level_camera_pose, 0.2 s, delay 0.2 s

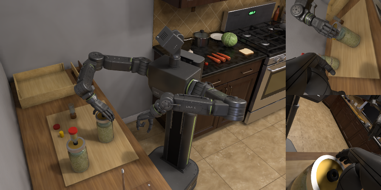R -211 921 1038, 0 100 0, 94 0 -33, 81, tips 13 -19 98, 18 98 99, 3 99 100, -11 99 97, -24 96 80. L 8 860 874, -12 95 -30, 93 0 -36, 24, tips 13 -14 104, 13 -65 106, 6 -36 62, -8 -34 55, -18 -33 50. Camera 2004, 0 60 80, 100 -1 0
R447730509500600500594500467081t500500500i500500500m500500500r500500500l500500500 L502715469488595470593500464024t500500500i500500500m500500500r500500500l500500500

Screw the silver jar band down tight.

R447730510500600500596500473080i500500499r500501499 Lr500500499
